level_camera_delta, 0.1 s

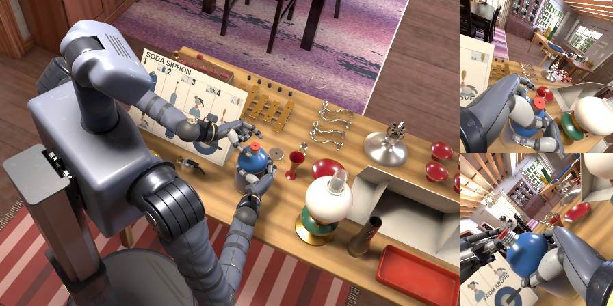R 182 1246 875, -33 14 94, 94 0 33, 94, tips 15 -10 123, 21 98 125, 4 99 125, -12 98 121, -27 94 107. L 172 1156 882, 80 44 -40, -45 0 -89, 48, tips 15 -3 124, 15 -90 126, 7 -43 70, -10 -42 60, -22 -40 54. Base. Camera 1392, 7 81 59, 100 -8 0

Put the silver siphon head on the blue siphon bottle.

R500500500500500500484t501527503i500480501m500489500r500493501l500499501 L500500500500500500516t500512500i500490500m500500504r500503504l501501505 B500500500
